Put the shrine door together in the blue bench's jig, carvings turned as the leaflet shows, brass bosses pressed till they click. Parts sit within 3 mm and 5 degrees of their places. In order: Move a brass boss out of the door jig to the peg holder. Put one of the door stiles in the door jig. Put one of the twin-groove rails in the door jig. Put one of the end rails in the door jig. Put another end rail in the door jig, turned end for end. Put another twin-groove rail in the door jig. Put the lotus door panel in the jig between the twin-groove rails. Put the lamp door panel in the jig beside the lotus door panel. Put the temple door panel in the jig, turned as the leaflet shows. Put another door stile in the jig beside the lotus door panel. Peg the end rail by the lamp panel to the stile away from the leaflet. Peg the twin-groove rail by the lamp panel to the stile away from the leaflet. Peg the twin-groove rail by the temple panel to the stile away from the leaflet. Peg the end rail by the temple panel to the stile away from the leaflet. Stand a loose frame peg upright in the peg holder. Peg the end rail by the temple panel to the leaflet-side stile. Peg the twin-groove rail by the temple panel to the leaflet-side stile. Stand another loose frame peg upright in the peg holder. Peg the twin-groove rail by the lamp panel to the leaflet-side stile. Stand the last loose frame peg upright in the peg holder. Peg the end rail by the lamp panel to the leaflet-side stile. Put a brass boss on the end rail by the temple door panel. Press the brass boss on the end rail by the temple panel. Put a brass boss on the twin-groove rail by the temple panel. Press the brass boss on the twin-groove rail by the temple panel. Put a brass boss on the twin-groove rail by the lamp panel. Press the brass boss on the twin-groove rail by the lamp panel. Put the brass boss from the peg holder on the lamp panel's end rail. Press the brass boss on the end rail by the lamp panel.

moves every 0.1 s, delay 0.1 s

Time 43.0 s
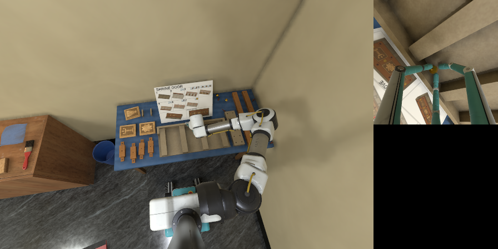C564 R511782377495596528422514439019t500483699i512507698m486509699e593670336

Ri498499500
Rm504495499
Ri499499500
Rt500503500
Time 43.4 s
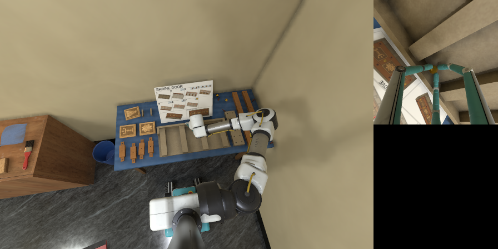C564 R511782377495596528422514439017t500484699i510506698m486509699e593670336

hold
Ri501500500m502496499
Rt500502499i502501500m501496499
Rt500501499m501497499
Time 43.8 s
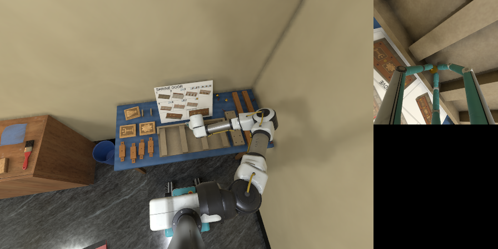C564 R511782377495596528422514439017t500484699i511506698m486509699e593670336

Rt500501500i502501501
R499499497i501501501
R500499493499500500500t500503499i498499499m503496498
R500499490498500499500i498499499m503496499
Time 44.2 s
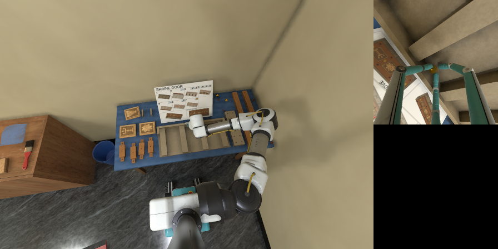C564 R511782377495596528422514439019t500484700i512507699m485509699e593670336

R501498489497500499500t500502499i499500500m502497499
R501498489t500503499m503496499
R501498489498500500500i499499500m504496499
R500498490497504500500i498499499
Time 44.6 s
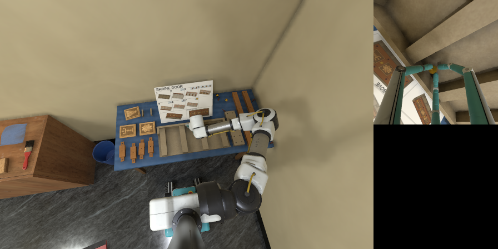C564 R512782373496597525422513439018t500484699i511507698m485508699e594670335

R498498492496511500500m504495498
R496498494495518500500
R495499495494523501500e490501505
R495499495493526501500
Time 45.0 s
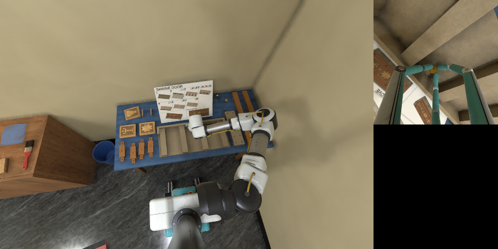C564 R512782371499598520413509452016t500484699i510506698m486508699e592670336

R495498495492527501500
R495499495492527501500
R494498495493527501500
R495499496494528501500
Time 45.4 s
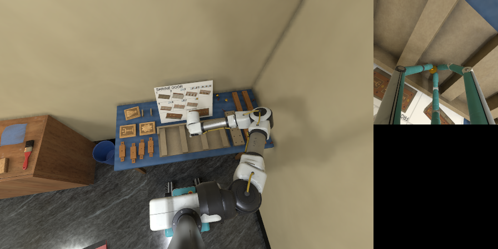C564 R510782369503599511402505482016t500484699i510506698m486508699e588671338

R496499497495528502500
R496499498497528502500
R497499498498528502500e500505499
R497499498498528502500
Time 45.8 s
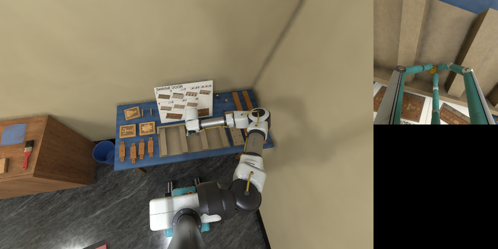C564 R509782368504600505401503515016t500484699i510506698m486508699e587674338

R497499498498528503500
R497499498498528503500
R497499498498528503500
R497499498498527502500
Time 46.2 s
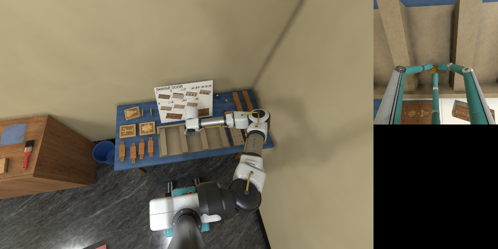C564 R508781367502600502412500547016t500484699i510506698m486508699e588676337

R498499498498523502500e502504498
R498499499499517501500
R499499499
R499499499500504500500
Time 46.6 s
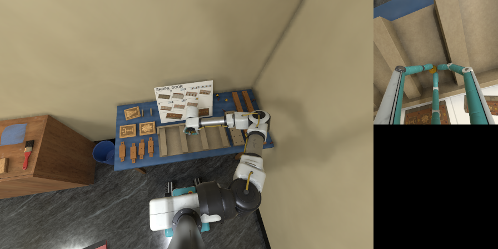C564 R508781367500600500424500565016t500484699i510506698m486508699e588677337

hold
hold
hold
Rt500502500m501498500
Rt500499500m500500501
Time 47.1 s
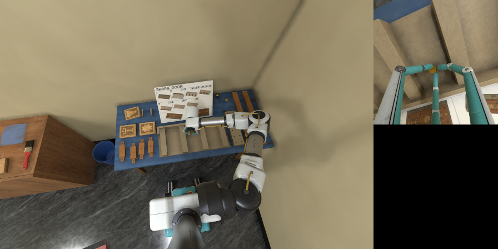C564 R508781367500600500425500566016t500484699i510506698m486508699e588677337

Ri501501500m499500500
Rt500498500i502501500m499501500
Rt500498500i503502500m498501499
Rt500497500i503502500m497501500
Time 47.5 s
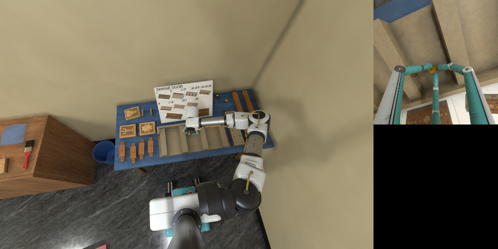C564 R508782367500600500425500566021t500481699i512507698m485509699e588677337

Rt500496500i506503501m496502500
Ri506503501
Rt500498500i505503501
Ri503502501m499501500
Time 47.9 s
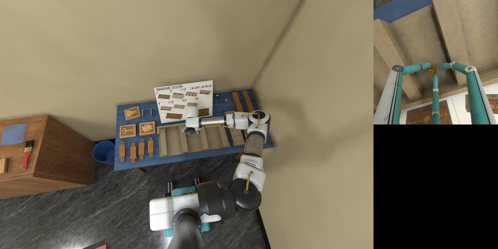C564 R508782367500600500425500566031t500477699i518511699m481511699e588677337

R499495499i502501501
R499488499i502501501
R499481499
R499478499
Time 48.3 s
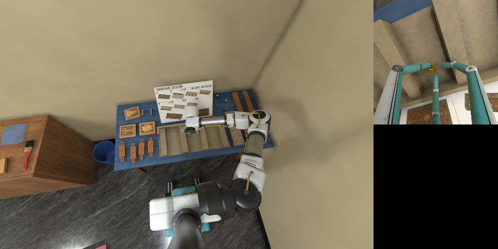C564 R508779367500600500425500566033t500477699i520512700m480511699e589675337

R499481499
R499488499
hold
hold
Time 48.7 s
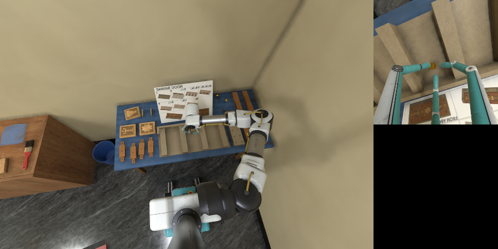C564 R508774367500600500425500566033t500477699i520512700m480511699e590673337

hold
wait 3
R503499497502506505500i499499500
R507498495504513511500t500504499i494497498m505497499
R512499493507521517500t500501500i498499500m501499500
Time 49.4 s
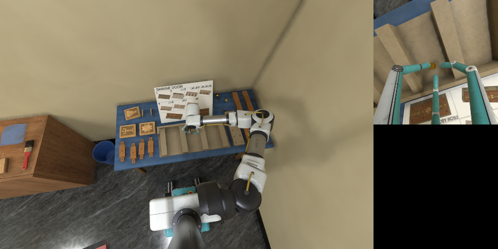C564 R509774367496600502429495570030t500478699i518511699m481511699e594674334

R514499492508525520500t500501500i498499500m501499500e554511460
R513500492509527522500t500503499i496498499m503498499e554513454
R511500493509527522500t500499500i500499500m500500501e549514453
R509503493507522518500t500503500i496498499m504498499
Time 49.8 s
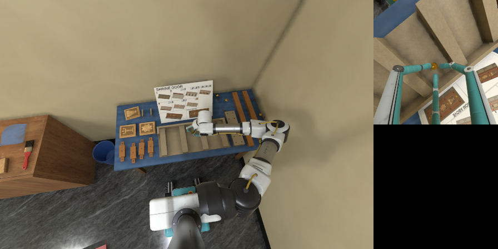C564 R512774366474595516457474587024t500480698i515509698m484509698e611678321

R508504494505515513500t500499501i502501501m499501501
R505504496t500501500i498499500m503498500
R502502498t500499501i503502501m498501501
hold
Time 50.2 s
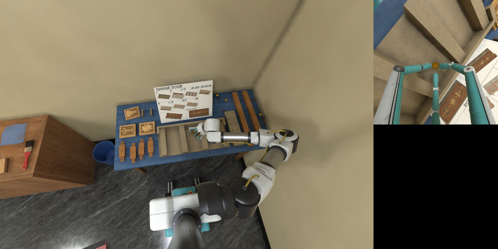C564 R513775365466591524473466590023t500480699i515509699m485508699e617681313

hold
Ri501500500
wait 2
R499495501497502492500t500495500i505503500m495503500
R498491502492504484500t500489500i510506500m490506500
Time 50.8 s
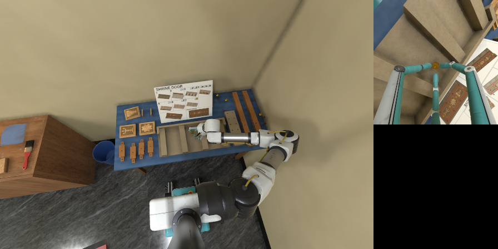C564 R513775365467591524473466590027t500480700i517510699m483510699e616681314

R495487504488505475500t500485500i513508500m487508500
R495486505485506469500t500484500i514508500m485509500
R495485504483506466500t500484500i515508500m485509500e429482556
R496486504483506465500t500484500i515509500m485509500e421482552
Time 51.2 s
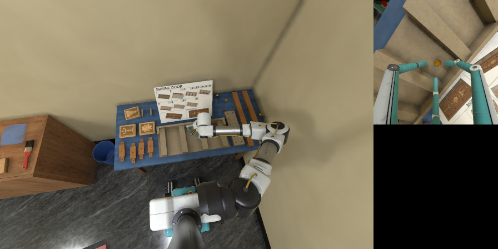C564 R514772366495599512472487595065t500461700i533519699m467519700e598677331

R496488504483506464500t500484500i515509500m485508500
R496489504484507466500
R498488503487505473500
R501488502491504482500m499501500
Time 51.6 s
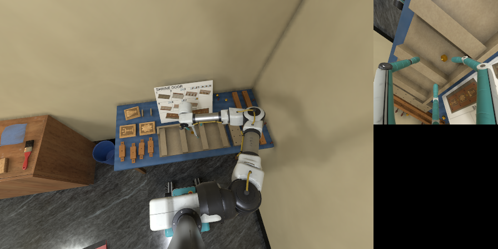C564 R517769366534594492479516597102t500442700i550529700m450529700e572674343

R503491501
hold
R501498499500500498500
hold
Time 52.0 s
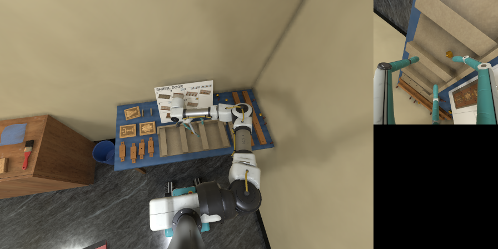C564 R519766367544589486484523596103t500442700i550529699m450529700e568673344

hold
hold
hold
R499505499
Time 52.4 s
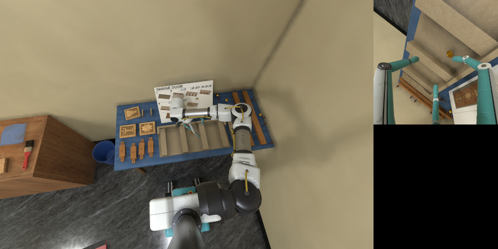C564 R518766367545588486484523596103t500442700i550529699m450529700e567673344

R499512499
R499518498
R499519498
R500518499
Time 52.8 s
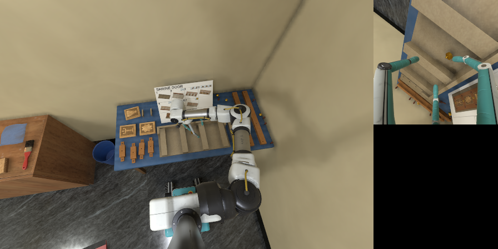C564 R518771367545588486484523596103t500442700i550529699m450529700e566676344

R500517499
R500512499500500501500
hold
hold
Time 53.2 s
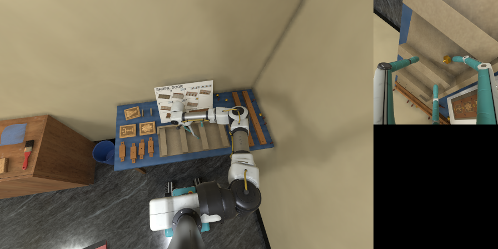C564 R518776367545588486484523596103t500442700i550529699m450529700e565679343

hold
R501499498
R502499497
R503499496
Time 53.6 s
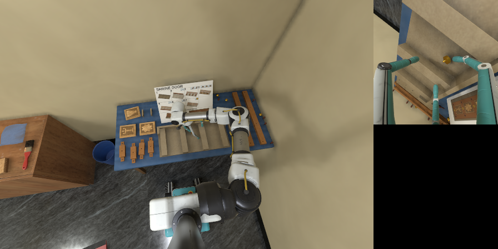C564 R519776366544589486484523596103t500442700i550529699m450529700e566679343

R503499496
R502499497
hold
R501497498
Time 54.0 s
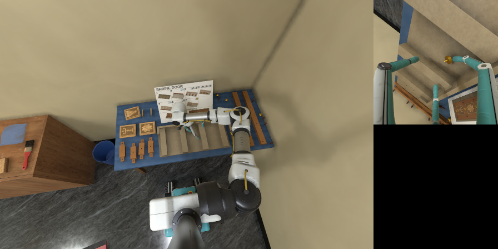C564 R520776366544589486484523596103t500442700i551529699m450529700e567679343

R501496497
R502494497
R502494497
R503494497
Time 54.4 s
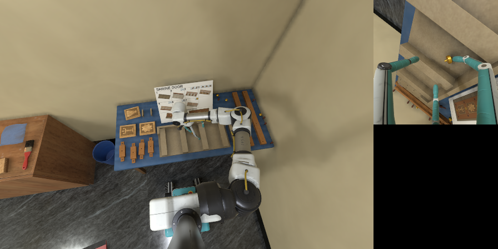C564 R521775365544589486484523596104t500442700i551529699m450529700e568678343

R503495497
R503495497
R503495496
R503496496
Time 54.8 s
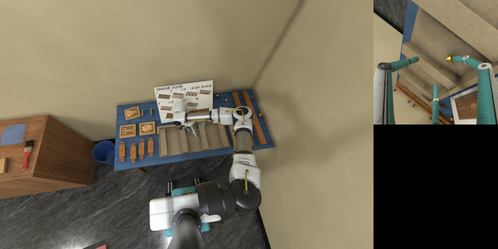C564 R522773364544589486484523596104t500442700i551529699m450529700e570677343

R504496496e504495500
R504496496
R504496496
R504497496
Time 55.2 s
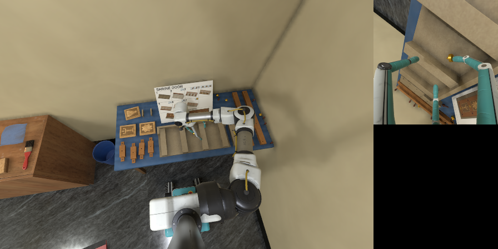C564 R523773363544589486484523596104t500442700i551529699m450529700e572676343

R504497496
R504497496
R504497496
R504497496
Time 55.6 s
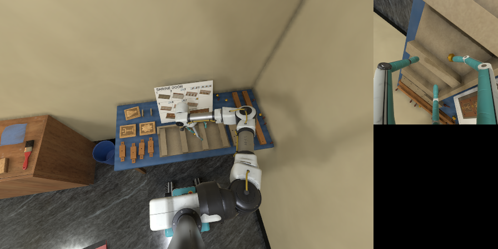C564 R525772362544589486484523596104t500442700i551530699m450529700e574676342

R504498496
hold
R501497498
R500491499
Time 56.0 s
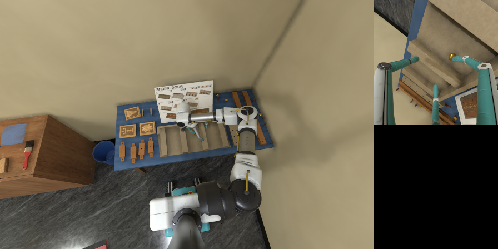C564 R526772362544589486484523596103t500442700i550529699m450529700e575676342

R499483499
R499478499
R499477499
R499484499
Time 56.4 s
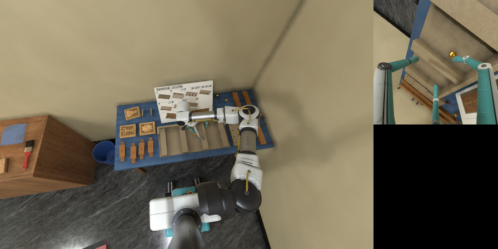C564 R526766362544589486484523596103t500442700i550529699m450529700e576673342

R499491499
hold
hold
hold
hold
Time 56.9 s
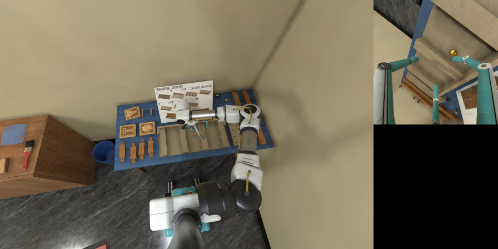C564 R526764362544589486484523596103t500442700i550529699m450529700e576672342

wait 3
R492503502495492502500t500505500i495497500m505497500
R485507505489484506500t500510500i490494500m509495500
R478512508484475509500t500511500i490494500m510494500
R476514509481471511500t500511500i490494500m510494500
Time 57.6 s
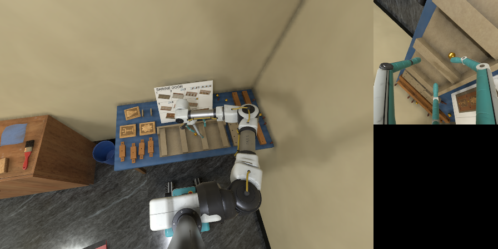C564 R522766363542589483468532589084t500452700i542524699m458524700e573673343

R477515509480470511500t500512500i490494500m510494500
R479515508482471511500t500512500i490494500m510494500e477508504
R483518506486478508500t500513500i490494500m511494500
R488519503492486505500t500513500i490494500m511494500
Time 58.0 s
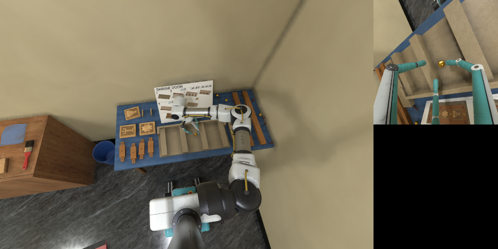C564 R515772366538590477438543565054t500467700i529517700m470517700e565676344

R493515500496493503500t500513500i490494500m511494500
Rt500506500i490494500m509495500
Rt500505500i496498500m505497500
Rt500503499m502499499
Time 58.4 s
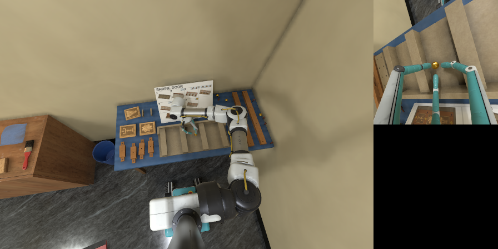C564 R513776366537590476433544559029t500479700i518510700m482511700e563678344

Rt500506498i495497498m505497498
Rt500500499i498499500m501499500
Rt500498501
hold
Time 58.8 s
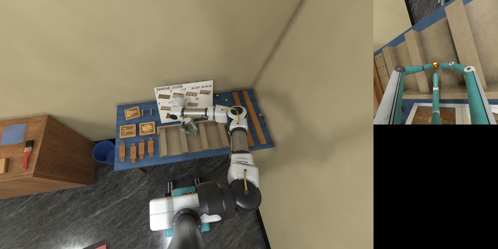C564 R513776366537590476433544559025t500481699i516509699m484509699e563678344

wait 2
R502505497
R505512495
R507517494
R507516494
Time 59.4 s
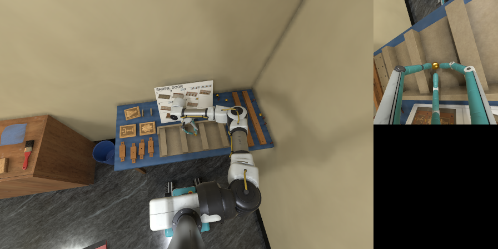C564 R515778365537590476433544559025t500481700i516510699m484509699e564680343

R504510496
hold
R500501498
Rt500504500i498499500m502499500
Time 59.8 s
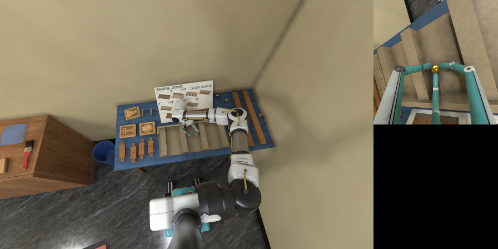C564 R516782365537590476433544559025t500481700i516510699m484509699e565682343

Rt500506500i496497500m504498500
Rt500506500i496497500m504498500
Rt500503499i499499500m501499500
Rt500505498i495497498m505497498
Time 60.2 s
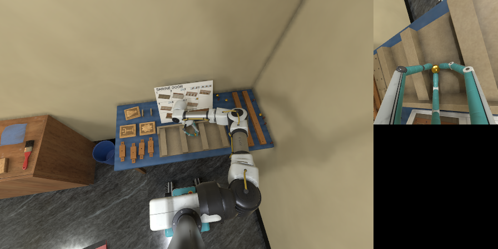C564 R516782364537590476433544559021t500483701i515509700m485509700e565682343

hold
hold
hold
R499488499
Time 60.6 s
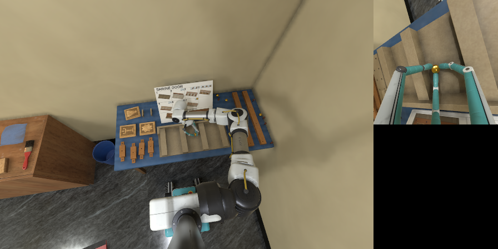C564 R516782364537590476433544559020t500483700i514508700m485509700e565682343

R500478499
R506469495501500501500
R516468489502500504500e535479497
R532473478504500508500
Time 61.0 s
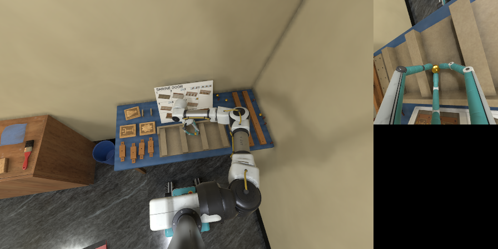C564 R517775364536590476432543560020t500484700i514509700m486509700e571677343

R547479470506500512500
R559485468508501514500
R565488473508501515500
R568491483508500516500
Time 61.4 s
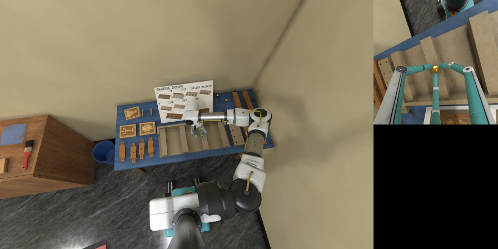C564 R533769356523596484427528563020t500484700i514509700m486509700e601672331

R570494491508500516500
R570496499509500516500
R571497503509500515500e561481424
R571498505509500515500
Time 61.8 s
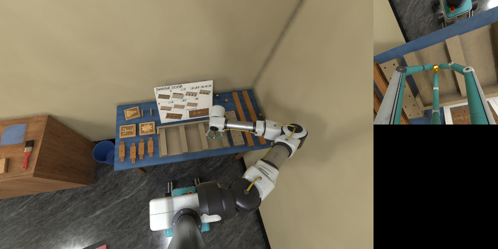C564 R554768354504600493424507564020t500484700i514509700m486509700e626667306

R570498507509500515500
R569500506509500516500m504496498
R565502506510500517500
R552505506508500512500
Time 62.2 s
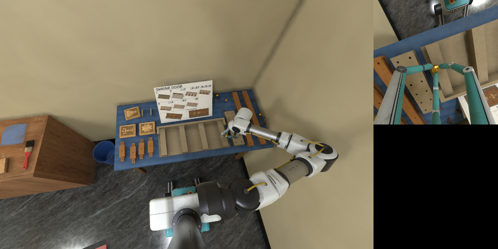C564 R577768358485599503424486564020t500484700i514509700m485509699e638661283

R536507505
R518506503502500502500
hold
R501500499
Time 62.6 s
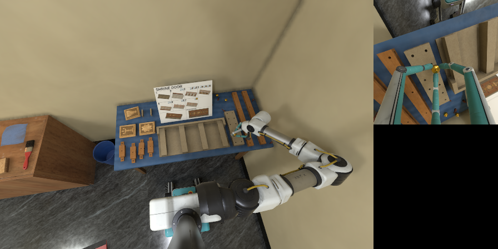C564 R588771360476597509426476563020t500484700i514509700m485508699e639660278

hold
hold
hold
hold
hold
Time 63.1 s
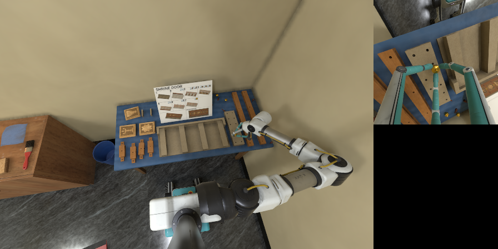C564 R588771360477597509426476563020t500484700i514509700m485508699e640660278

hold
R499505499499500500500
R499511499498500500500
R499514499497500500500
R500513500497500499500
R500510500
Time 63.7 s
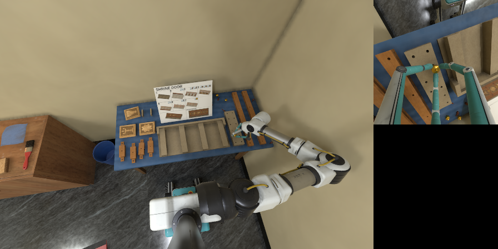C564 R588775360476597506426478564020t500484700i514509700m485508699e639661281

R499507499
R499506499
R499506498
hold
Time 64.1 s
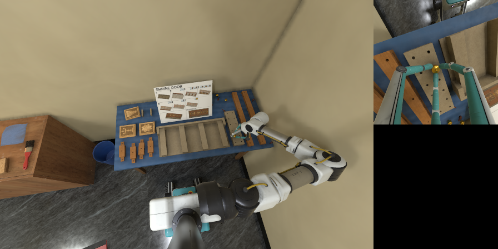C564 R589778360477597505426479564020t500484700i514509700m485508699e638662283

hold
hold
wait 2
Rt500502499i498498499m502498499
Rt500499500i500500501m501500500
